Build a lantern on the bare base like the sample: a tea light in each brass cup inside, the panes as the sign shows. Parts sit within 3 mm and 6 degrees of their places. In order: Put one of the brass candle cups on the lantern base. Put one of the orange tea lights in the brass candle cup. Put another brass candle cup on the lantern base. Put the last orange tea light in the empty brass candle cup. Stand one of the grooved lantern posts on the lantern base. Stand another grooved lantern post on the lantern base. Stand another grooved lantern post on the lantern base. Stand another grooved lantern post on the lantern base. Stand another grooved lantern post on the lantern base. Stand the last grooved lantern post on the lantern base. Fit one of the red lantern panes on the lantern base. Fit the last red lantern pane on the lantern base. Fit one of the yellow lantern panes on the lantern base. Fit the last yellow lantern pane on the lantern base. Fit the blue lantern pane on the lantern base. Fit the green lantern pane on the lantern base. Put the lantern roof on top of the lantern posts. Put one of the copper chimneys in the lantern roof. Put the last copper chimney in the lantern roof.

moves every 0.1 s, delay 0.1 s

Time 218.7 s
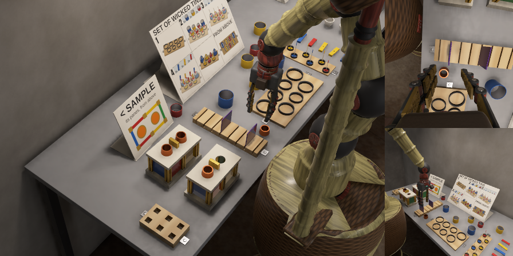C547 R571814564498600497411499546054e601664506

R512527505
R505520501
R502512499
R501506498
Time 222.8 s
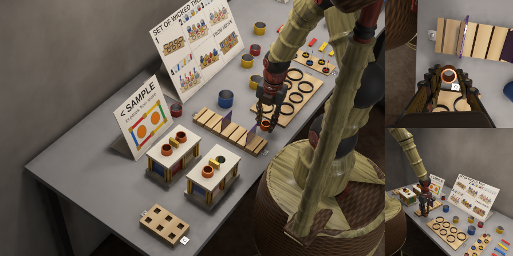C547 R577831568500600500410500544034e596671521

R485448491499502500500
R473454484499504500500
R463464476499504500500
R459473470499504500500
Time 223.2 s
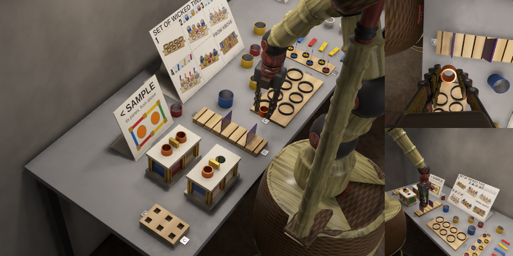C547 R571811565500600501412500547034e602663504

R459481464499504501500
R461486460499504502500
R464489456499504502500
R467492453498504501500
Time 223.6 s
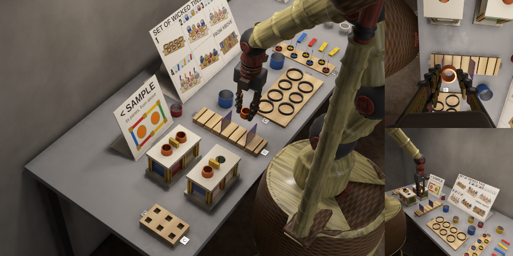C547 R554802551500600502414500552034e605661495

R470496450498504501500
R473499448498505502500
R478502448499504502500
R483506451498503501500
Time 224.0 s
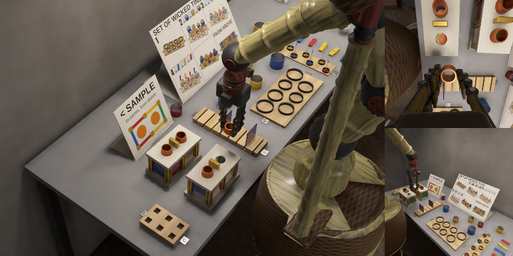C547 R541801531500600502418499557034e607661492

R491515465498502501500
R497522481
R500520493
R501513498
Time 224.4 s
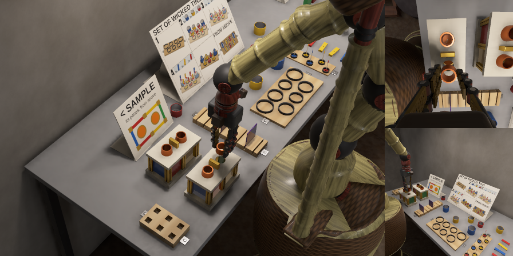C547 R535807516499600501420499559034e603661493

R502507500
R502503500
hold
hold
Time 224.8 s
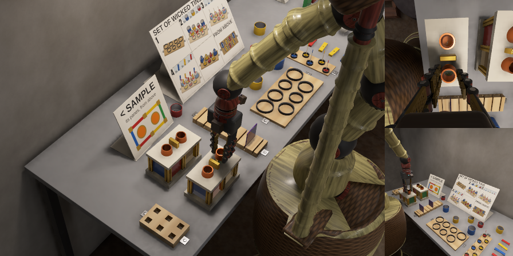C547 R535811516499600500420499559034e600662494

hold
hold
R502499500
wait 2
R502498501
hold
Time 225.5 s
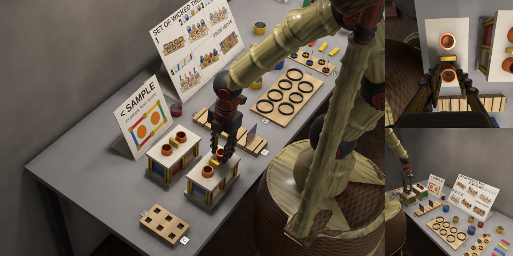C547 R535811515499600500420499559034e600662494

hold
R501499500
R501501500
R501502500
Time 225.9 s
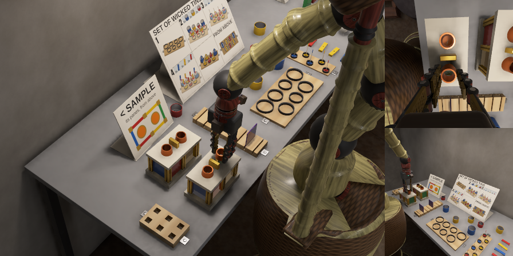C547 R535811516499600500420499559034e600662494

R501503500
R501503500
R501503500
R501503500
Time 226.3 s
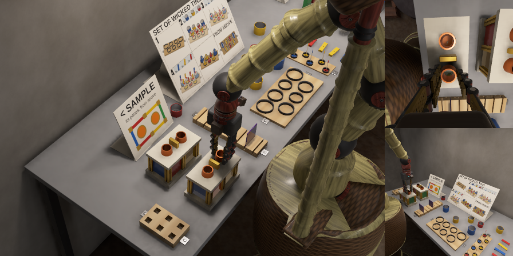C547 R535813516499600500420499559034e598663494

R502503500
R502503500
R502502500
R501501500
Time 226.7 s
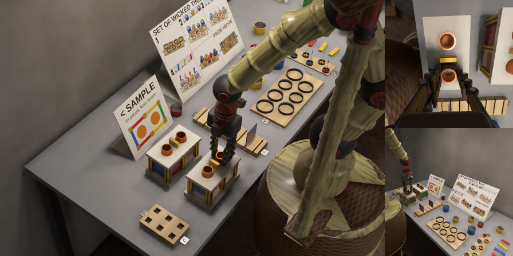C547 R535815516499600500420499559034e596663495

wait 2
R501500500500500500540
R501500500500500500540
R501500500500500500540
R501500500500500501540
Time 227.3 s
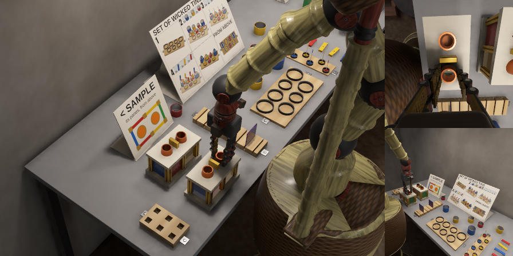C547 R535815516499600500420499559035e596664495

hold
hold
hold
hold
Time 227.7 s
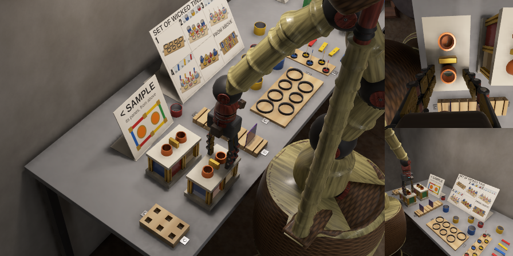C547 R535816516499600500420499559065e596664495

hold
hold
R502495500
R502489500
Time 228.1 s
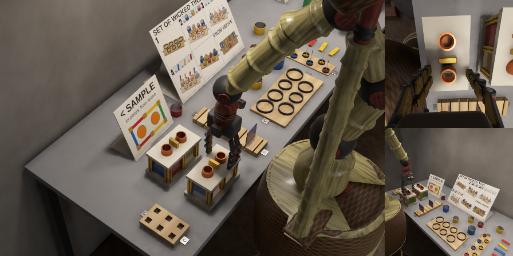C547 R535816516499600500420499559075e596664495

R502477500
R501463500
R501453501
R501449501
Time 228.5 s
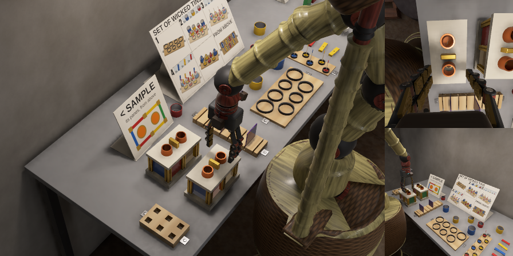C547 R535805515498600500420498559075e603661492

R500452501500500499500
R500459500
R500470500
R501481500
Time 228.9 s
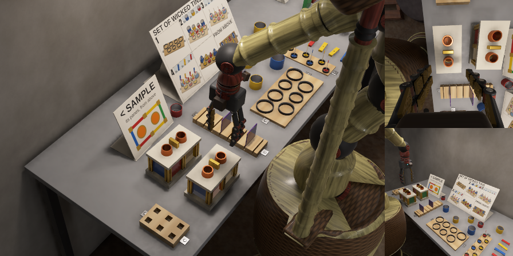C547 R535787515498600500419499559075e617659488

R501489501
hold
R501498500
hold
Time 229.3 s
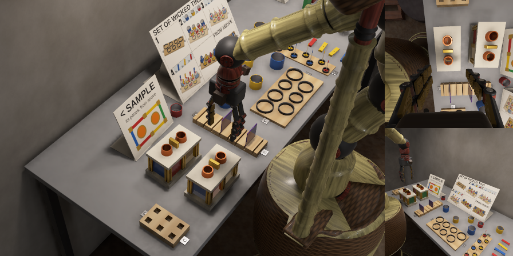C547 R535783516499600500420499559075e619659487

hold
hold
hold
hold
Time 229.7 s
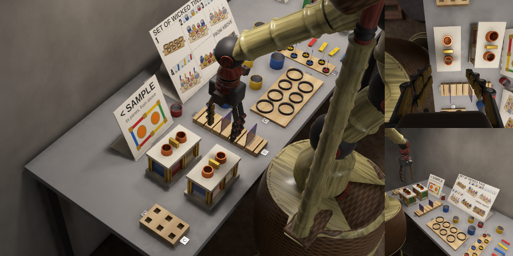C547 R535783516499600500420499559075e619659487

hold
hold
hold
hold
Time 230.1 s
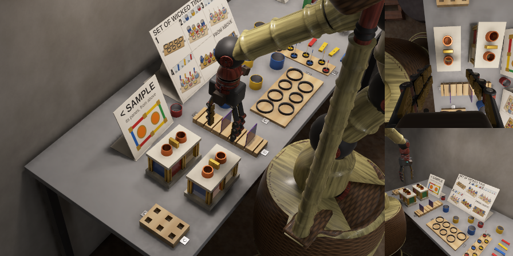C547 R535783516499600500420499559075e619659487

done
